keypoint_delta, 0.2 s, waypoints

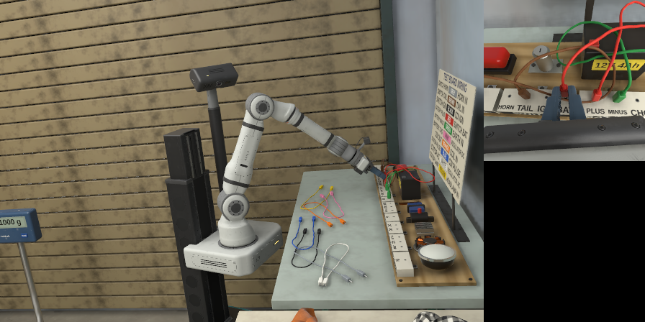R 504 640 1987, 77 64 -6, -8 0 -100, 11. Base. Camera 1534, -3 25 97, 99 12 0

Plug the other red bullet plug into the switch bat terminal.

R501516500500500488501500510 B500500500
